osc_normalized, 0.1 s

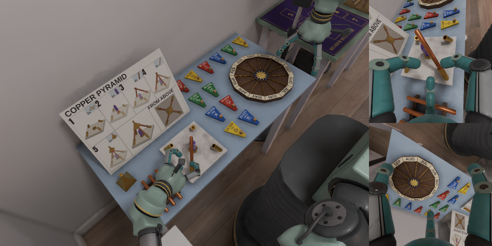R 401 -273 246, 0 0 -100, 0 100 0, 142, tips 0 -82 147, 71 41 147, -71 41 147. L 441 271 119, 32 -79 -52, -86 -48 20, 40, tips 0 28 133, 24 -14 132, -24 -14 132. Base. Camera 164 454 876, 43 -32 -84, -67 -74 -7

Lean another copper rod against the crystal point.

[0.000, 0.000, 0.000, 0.000, 0.000, 0.000, -1.00, 0.000, 0.000, 0.000, 0.000, 0.000, 0.000, 0.000, 0.000, 0.000, 0.000, 0.000, 0.000, 0.000, 0.000, 0.000, 0.33, 0.000, 0.033, 0.027, 0.031, -0.019, 0.031, -0.027, -0.019, 0.037, 0.000, 0.000, 0.000]
